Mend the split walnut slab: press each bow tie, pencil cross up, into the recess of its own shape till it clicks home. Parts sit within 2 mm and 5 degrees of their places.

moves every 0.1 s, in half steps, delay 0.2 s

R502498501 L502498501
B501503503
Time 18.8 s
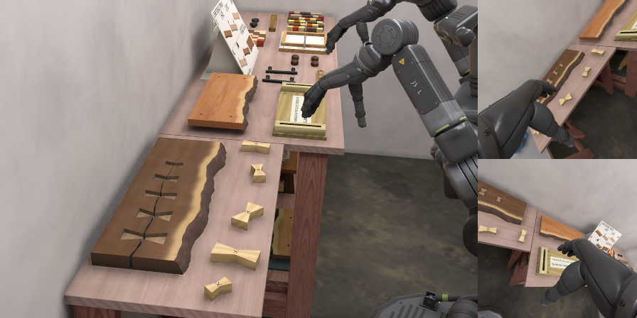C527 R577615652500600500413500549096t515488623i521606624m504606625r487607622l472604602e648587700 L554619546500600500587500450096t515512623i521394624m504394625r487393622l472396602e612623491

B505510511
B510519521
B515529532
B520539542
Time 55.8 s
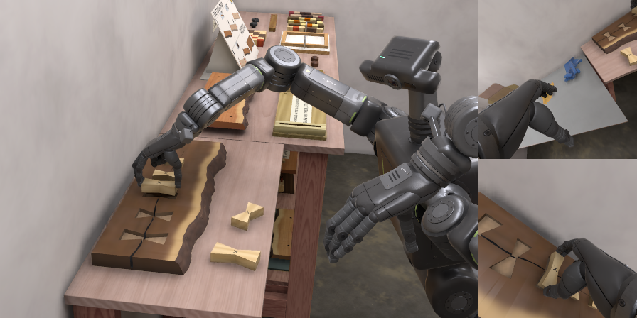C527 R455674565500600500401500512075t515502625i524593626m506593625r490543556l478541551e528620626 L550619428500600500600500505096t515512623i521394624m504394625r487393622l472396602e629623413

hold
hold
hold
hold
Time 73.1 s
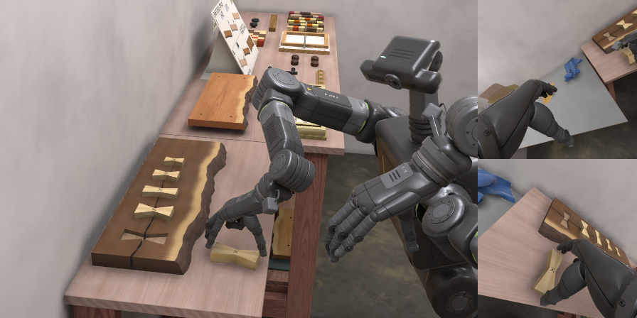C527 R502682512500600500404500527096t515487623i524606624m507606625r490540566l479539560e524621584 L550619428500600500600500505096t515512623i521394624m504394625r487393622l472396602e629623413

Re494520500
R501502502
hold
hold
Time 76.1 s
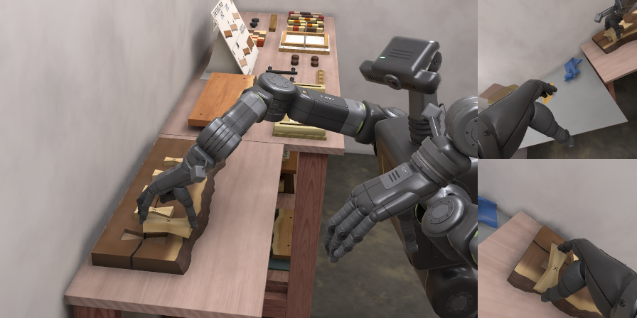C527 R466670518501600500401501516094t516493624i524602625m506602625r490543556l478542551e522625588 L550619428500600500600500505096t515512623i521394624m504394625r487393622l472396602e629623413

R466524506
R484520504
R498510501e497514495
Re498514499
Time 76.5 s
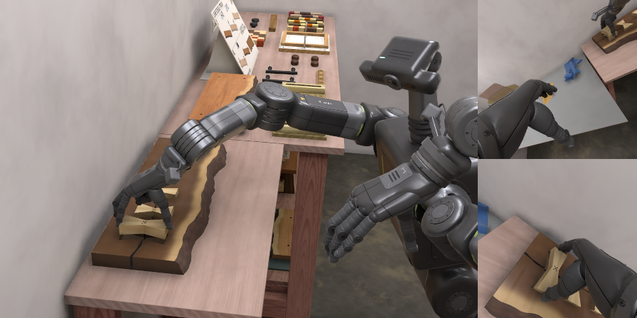C527 R452674520501600501401500512095t515493624i524602625m506602625r490543556l478542551e521629584 L550619428500600500600500505096t515512623i521394624m504394625r487393622l472396602e629623413

hold
R501498502
hold
hold
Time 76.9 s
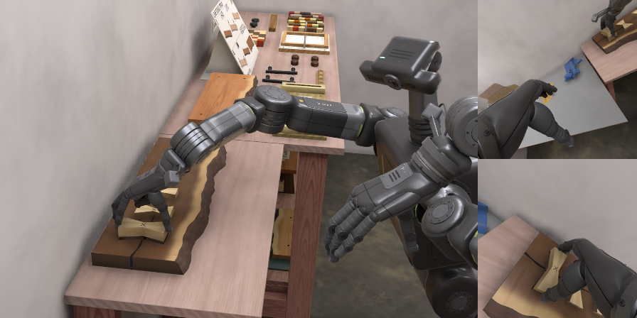C527 R452675520500600500401500512094t515493624i524602625m506602625r490543556l478542551e520631584 L550619428500600500600500505096t515512623i521394624m504394625r487393622l472396602e629623413

R503500503498500499500
R503502503497500497500
R501504502t502551497l500500499
R501504502
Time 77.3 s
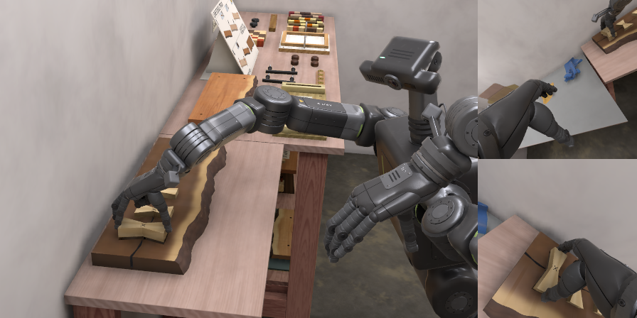C527 R452675520500600500401500512094t515493624i524602625m506602625r490543556l478542551e520631584 L550619428500600500600500505096t515512623i521394624m504394625r487393622l472396602e629623413

R501506502
R501508502
R501512502
R503512503
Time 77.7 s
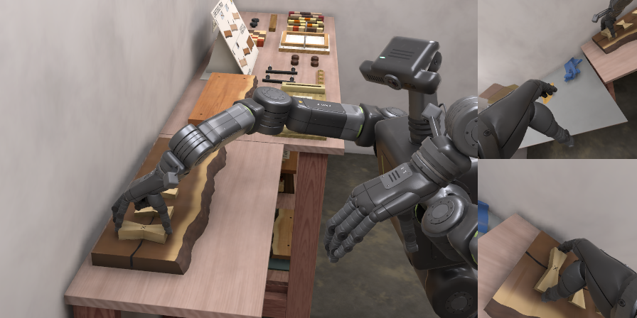C527 R452677520501600499401502512094t515493624i524602625m506602625r490543556l478542551e520632585 L550619428500600500600500505096t515512623i521394624m504394625r487393622l472396602e629623413

R503508503
hold
hold
hold
hold
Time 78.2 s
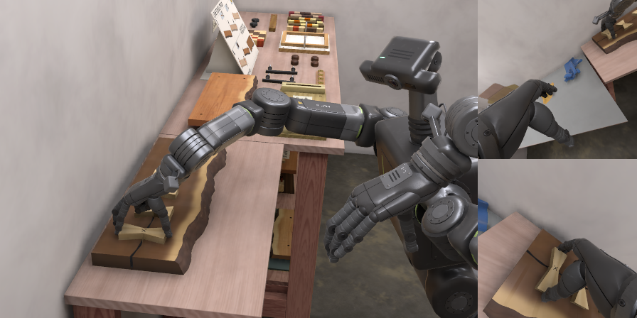C527 R452679520501600499401501512094t515493624i524603625m506602625r490543556l478542551e520633585 L550619428500600500600500505096t515512623i521394624m504394625r487393622l472396602e629623413

R501510502
R502518501
R501524502
R501528502
hold
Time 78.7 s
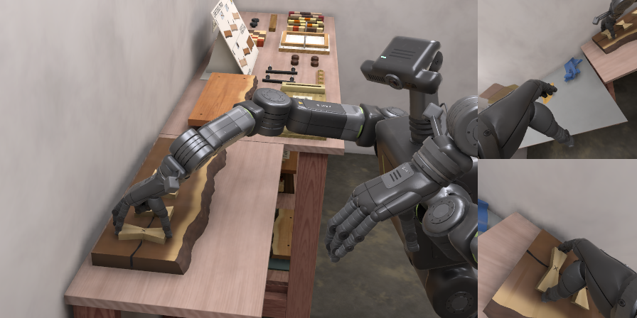C527 R452679520500600499401501512094t515493624i524603625m506602625r490543556l478542551e520634585 L551619428500600500600500505096t515512623i521394624m504394625r487393622l472396602e629623413

R501524502t502553496i498473503
R501514502
R501504502
R501498502
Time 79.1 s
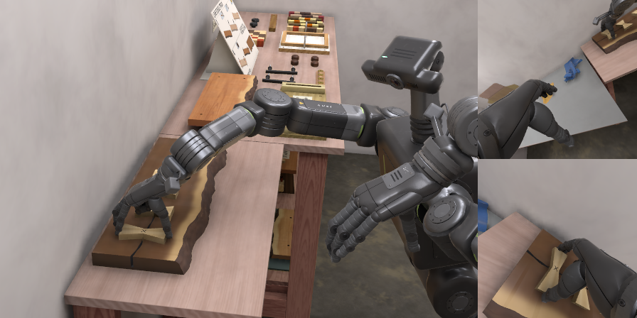C527 R452679520500600499401500512094t515493624i524602625m506602625r490543556l478542551e520634585 L551619428500600500600500505096t515512623i521394624m504394625r487393622l472396602e629623413

R501494502
R501492502
hold
hold
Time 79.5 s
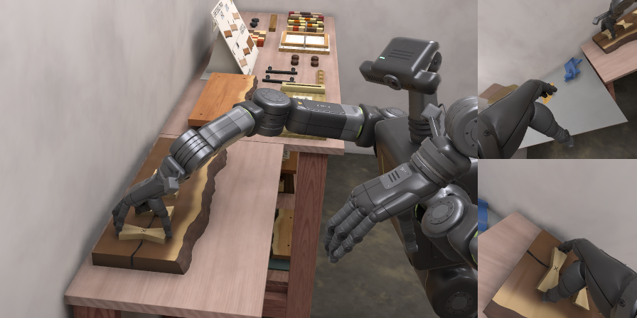C527 R452679520501600499401501512094t515493624i523602625m506602625r490543556l478542551e520633585 L550619428500600500600500505096t515512623i521394624m504394625r487393622l472396602e629623413

R501496502t502540500i499480503m500482500
R501498502t500513502i500493502m500494501
Rt500499500i500501500m500501500
R501494502t500499500i500501500m500501500
R501480502t500499500i500501500m500502500
R504462501t500499500i500501500m500502500
R506438502t500496499i500502499m500503500r500499501l500499501
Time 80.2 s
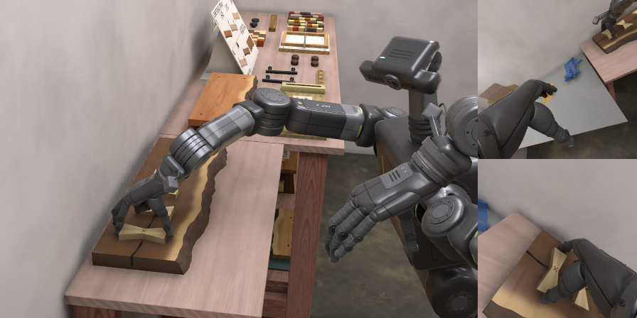C527 R452679520501600499401501512096t515489623i524604625m506603625r490543556l478542551e520633585 L550619428500600500600500505096t515512623i521394624m504394625r487393622l472396602e629623413

R510420501t500497499r500499502l501497503
R521406499t500499500r500498506l500499504
R538400497i500503499r500499504l501499503
R563412496501500502500r500499506l501500505
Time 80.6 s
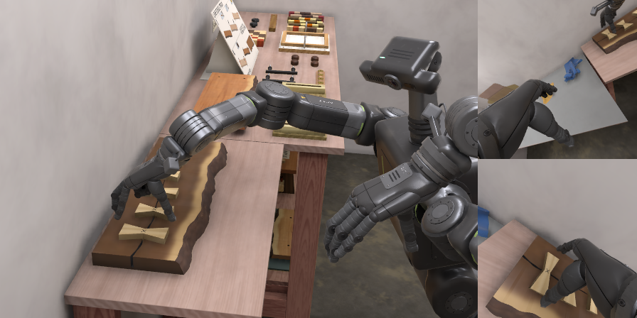C527 R452669520501600499401501512096t515486622i524603625m506606625r490542557l478540552e521628584 L550619428500600500600500505096t515512623i521394624m504394625r487393622l472396602e629623413

R586434494r500499505
R601464491l501500504
R601486493l500500502
R588498494t501501500r500500501
